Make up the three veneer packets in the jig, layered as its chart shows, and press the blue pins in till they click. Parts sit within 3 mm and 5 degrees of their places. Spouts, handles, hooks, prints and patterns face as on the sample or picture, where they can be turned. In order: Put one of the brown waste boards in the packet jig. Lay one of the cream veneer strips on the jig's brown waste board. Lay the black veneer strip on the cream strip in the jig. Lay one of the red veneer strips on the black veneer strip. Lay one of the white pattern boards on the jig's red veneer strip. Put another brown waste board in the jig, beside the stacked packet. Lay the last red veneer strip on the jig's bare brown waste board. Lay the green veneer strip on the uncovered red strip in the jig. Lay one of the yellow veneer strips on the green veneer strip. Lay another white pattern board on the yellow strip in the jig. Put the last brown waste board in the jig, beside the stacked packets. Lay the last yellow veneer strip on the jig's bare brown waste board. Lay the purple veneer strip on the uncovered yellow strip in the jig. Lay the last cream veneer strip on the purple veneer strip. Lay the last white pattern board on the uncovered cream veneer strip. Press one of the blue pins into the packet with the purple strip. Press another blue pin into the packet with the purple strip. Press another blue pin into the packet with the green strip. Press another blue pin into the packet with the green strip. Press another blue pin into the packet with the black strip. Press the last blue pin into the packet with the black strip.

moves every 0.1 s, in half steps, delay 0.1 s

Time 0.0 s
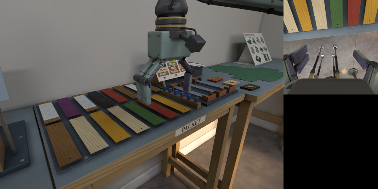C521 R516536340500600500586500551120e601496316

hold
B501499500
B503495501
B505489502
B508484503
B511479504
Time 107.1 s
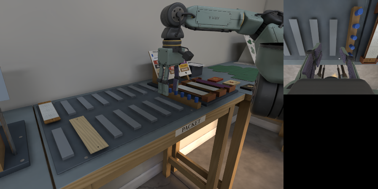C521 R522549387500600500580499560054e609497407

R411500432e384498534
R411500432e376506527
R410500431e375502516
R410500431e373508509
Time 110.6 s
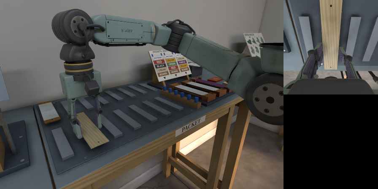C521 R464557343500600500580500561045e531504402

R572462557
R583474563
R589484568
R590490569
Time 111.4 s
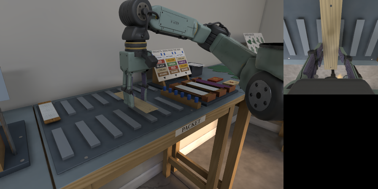C521 R501549372499600500580501560045e577507416

R589500568e630494488
R590500570e626500479
R590502569e623496467
R591500572e621498460
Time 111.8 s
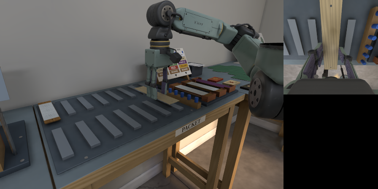C521 R519549386499600500580501561045e604507412

R590500570e616490448
R590500569e603502448
R590500570e595500441
R588500570e582498441
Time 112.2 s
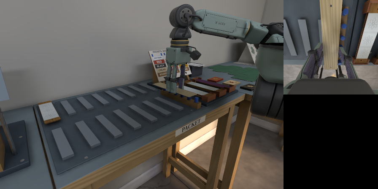C521 R538549401499600499580501561045e627507401

R589500571e574502442
R589500571e567494438
R589500568e554498444
R589500568e545510454
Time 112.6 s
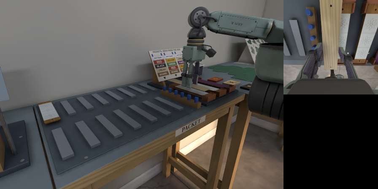C521 R555549414500600499580501561045e639507392

R589502571
R589502571e532516467
R589504568e526492462
R587504567e521488465
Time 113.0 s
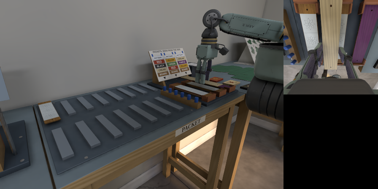C521 R574549428499600499580501561045e648511383

R581508565e515502479
R574512561
R554516545
R534518528
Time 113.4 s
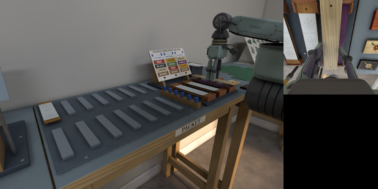C521 R591551441499600499580501560045e651511378

R514512511
hold
hold
hold
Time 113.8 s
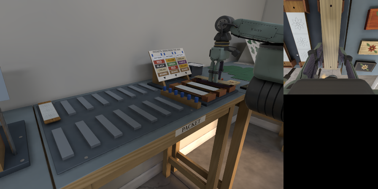C521 R594553443500600500580500560045e652513377

R497512500
R497524500
R497526500
R500516500500502500510
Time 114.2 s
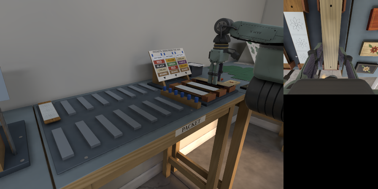C521 R593557443500600500580500560046e652514378

R501506498500500500508
hold
R500500500
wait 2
R496486499
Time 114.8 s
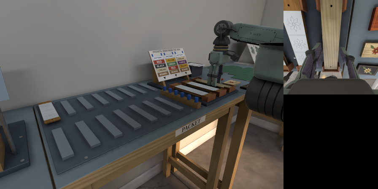C521 R593558443500600500580500560054e653515377

R487472494
R459464484
R431468474
R409474466
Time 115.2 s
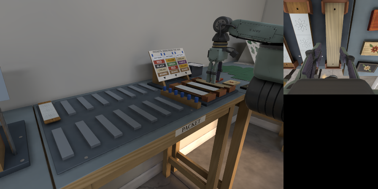C521 R590553442500600500580500560054e651512379

R400484461
R395490460e457472540
R394494459e453472541
R394496459e446472544
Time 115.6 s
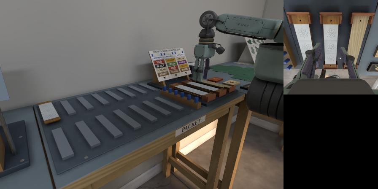C521 R567549433501600500580499560054e641505388

R394500459
R394500459
R392500458
R395500460
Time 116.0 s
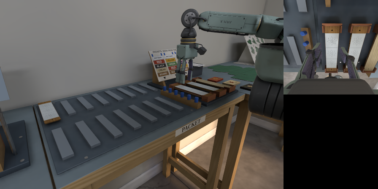C521 R547549425501600500580500560054e631501396

R397500462
R397500462e415494544
R394500459e406510547
R395500460
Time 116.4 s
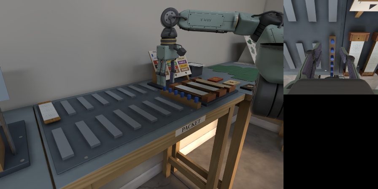C521 R525548417501600500580499560054e613498405

R398500460
R395498457
R397500459e397506518
R395500460e391522519
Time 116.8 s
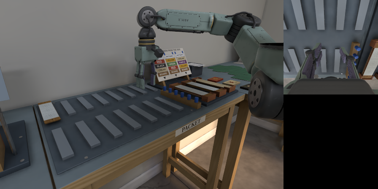C521 R503548408501600500580499560054e592497412

R393502461
R397502462
R398500460
R394500459
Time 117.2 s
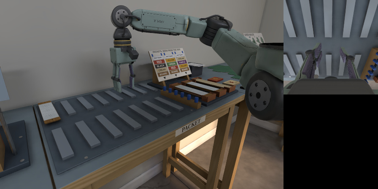C521 R481549400501600500580500560054e569500413

R393500461
R394500459
R397500462
R397500462
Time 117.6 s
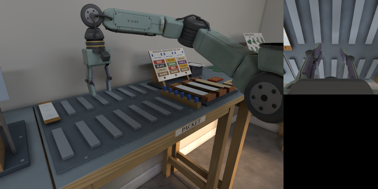C521 R458549391501600500580500560054e546500408

R394502462
R397506462
R398510463
R402518465
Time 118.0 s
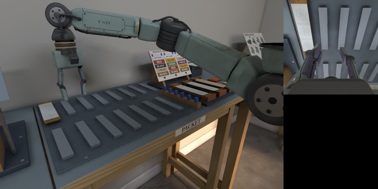C521 R434549381501600500580500560054e519504392

R412524469e423516421
R440528479
R466524490
R484516500
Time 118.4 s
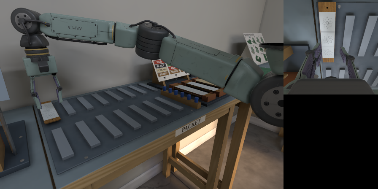C521 R419554375501600500580499560054e507507380

hold
hold
R502500501
R502504501
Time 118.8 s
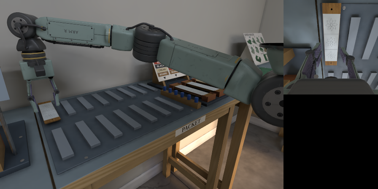C521 R417556375500600500580500560054e506508379

R503518500
R503530500
R501528498
R500518500500500500486
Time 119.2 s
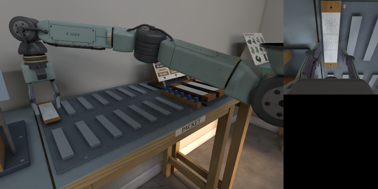C521 R417559375500600500580500560054e507509380

hold
R499502502
hold
hold
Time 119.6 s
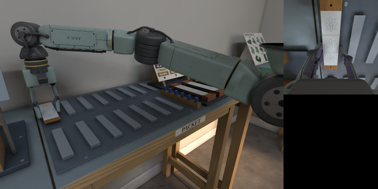C521 R417561375500600500580500560046e507510381

hold
R500500500500500500494
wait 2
R502484501
R510468503
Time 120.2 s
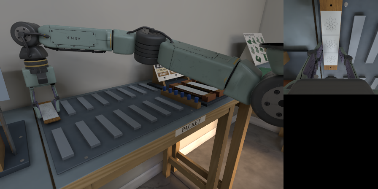C521 R417561375500600500580500560045e507510381

R535454511
R563452521
R585458532
R600470536
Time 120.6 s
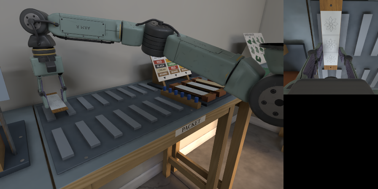C521 R429551379499600501580500560045e518503390

R606482535
R608490535
R610494536e606478554
R608496535
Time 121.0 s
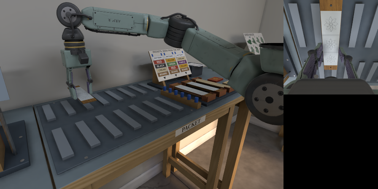C521 R448549386499600501580500560045e534499401

R608498535e601504544
R607500537e599524543
R610502539e606522535
R612500538
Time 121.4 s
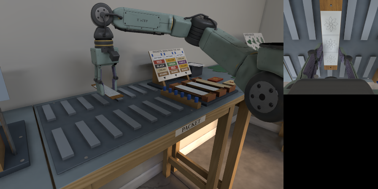C521 R471548393499600500580500560045e556499411

R610500536
R608500535
R610502536
R610500536e613506492
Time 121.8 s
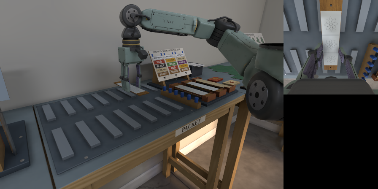C521 R493548400499600500580500560045e579501414

R609500538e612498481
R607500537e608504475
R610500539e607514471
R607500539
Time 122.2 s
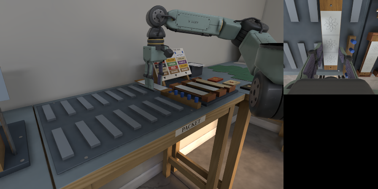C521 R516548408500600500580500560045e603503411

R603500541
R605500543e588520459
R605500545e586508449
R605500545e579504446
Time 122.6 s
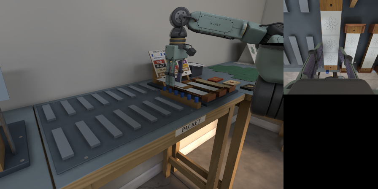C521 R541548418500600500580500560045e628508401

R604500547e572490438
R603500548e564492439
R601500550e553504448
R603502551e546518457
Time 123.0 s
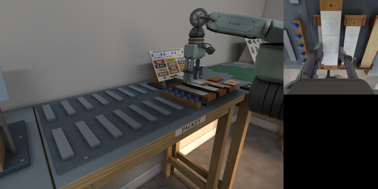C521 R560548427500600500580500560045e639507391

R601504550
R600506549
R595510548e530516467
R586516543e522488464
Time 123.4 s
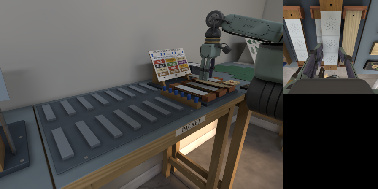C521 R582549437499600500580501560045e648512383

R563520531e516486472
R536518519e508494484
R515512510e504504495
R503504503
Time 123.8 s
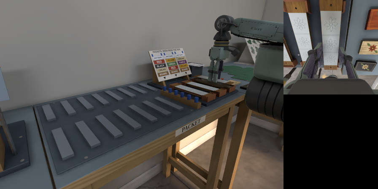C521 R593553443500600500580500560045e652511377

hold
hold
R500514500
R500524500
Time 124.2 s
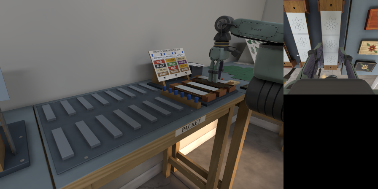C521 R593553443500600500580500560045e652511377

R500522500
R500512500500500500510
R500506500500500500508
hold
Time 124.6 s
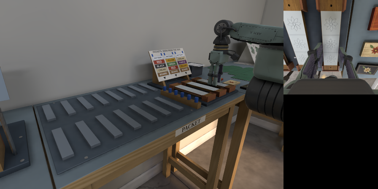C521 R593557443500600500580500560049e652513377

hold
hold
hold
R497488497
R492474494500500500471
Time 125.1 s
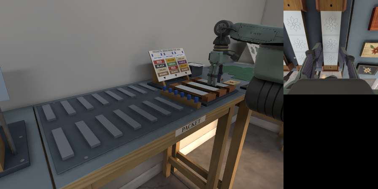C521 R593557443500600500580500560054e652513377

R472464477
R449464461
R431472446
R420482437
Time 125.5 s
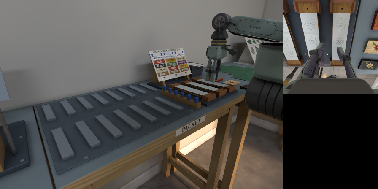C521 R586550437500600500580500560036e651510377

R417490434e481474513
R417496434e478474518
R413498433e472474524
R417500434e471476525
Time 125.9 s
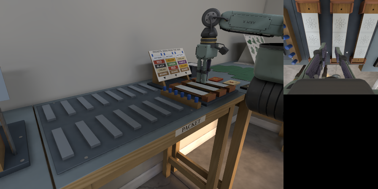C521 R566548422501600501580499560025e646503382

R415502433e462474531
R419504435e458474532
R420506439e454484540
R429508444e454508550
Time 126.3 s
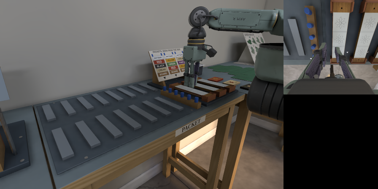C521 R551549410501600500580499560025e639498387

R451510462e466518542
R469512477
R486508489
hold
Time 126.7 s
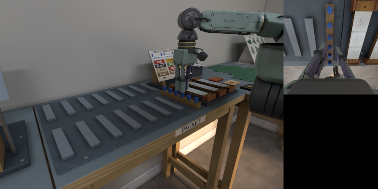C521 R542551402500600500580500560025e631499395

hold
hold
hold
R502514501
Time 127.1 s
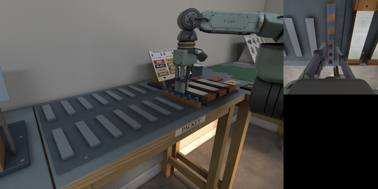C521 R542551402500600500580500560025e631499395

R502526501
R500526500
R500518500500500500476
R500510500
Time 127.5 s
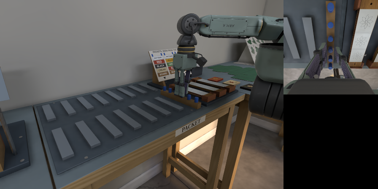C521 R542556402500600500580500560024e631501395

R500504500
R500502500
hold
hold
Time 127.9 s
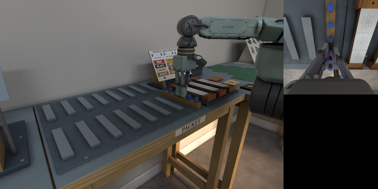C521 R542556402500600500580500560012e632502396

R500490500
R501476498
R501462498
R503456503
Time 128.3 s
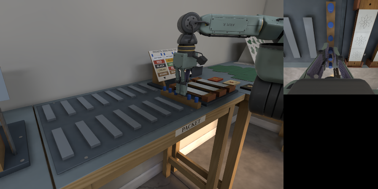C521 R542552402500600500580500560012e631500395

R525462513
R555472525e544508466
R582484536e562522453
R595490542e566532448
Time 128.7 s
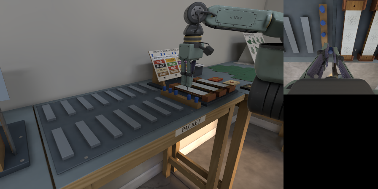C521 R549546405500600500580500560012e636500391

R602496546e562538447
R604498547501500498500e556528442
R602500546e549502431
R604500547e542498433
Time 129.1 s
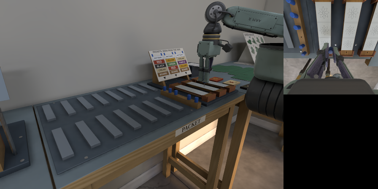C521 R573545416499600500580501560012e651507376

R604500547e533512447
R601502547e527524460
R595506545e524520465
R585510539e516494462
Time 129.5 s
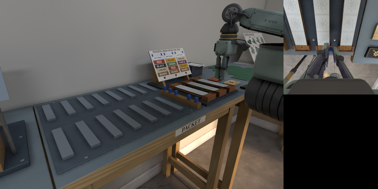C521 R592545425499600500580501560012e656510368

R561516527e510488469
R536516516e506496484
R514512509
hold
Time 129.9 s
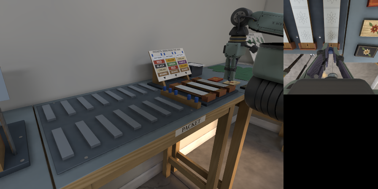C521 R604548430500600500580500560012e659510362

hold
hold
R500504500
R500510500
